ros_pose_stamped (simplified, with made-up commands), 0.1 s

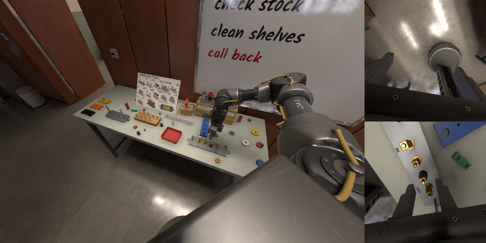R 457 -437 116, 1 0 -100, 51 -86 0, 37. L 464 429 470, 0 0 -100, 0 -100 0, 110. Base. Head -28 46. Camera 120 -37 749, 62 -33 -72, -47 -88 0
right_pose: {position: {x: 0.4571, y: -0.4373, z: 0.1163}, orientation: {x: 0.964, y: 0.265, z: 0.006, w: 0.000}}
right_gripper: {position: 0.0373}
left_pose: {position: {x: 0.4642, y: 0.4293, z: 0.4702}, orientation: {x: 1.000, y: 0.000, z: 0.000, w: 0.000}}
left_gripper: {position: 0.1100}
base: {forward: 0.0000, left: 0.0000, turn_left: 0.000}
head: {pan: -0.487, tilt: 0.801}

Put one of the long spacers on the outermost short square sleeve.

right_pose: {position: {x: 0.4743, y: -0.4373, z: 0.1231}, orientation: {x: 0.985, y: 0.171, z: 0.003, w: -0.002}}
left_pose: {position: {x: 0.4656, y: 0.4291, z: 0.4700}, orientation: {x: 1.000, y: 0.000, z: 0.000, w: 0.000}}
